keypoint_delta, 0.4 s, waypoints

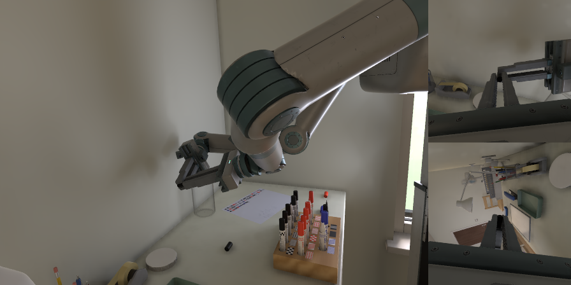R -122 281 762, -24 29 -93, 39 90 18, 13. L -98 274 744, -89 32 33, 24 -29 93, 13. Base. Camera 530, -2 21 98, 100 8 0

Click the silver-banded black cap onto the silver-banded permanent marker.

R500499499486468494515535508 L500499500497505488503498512 B500500500
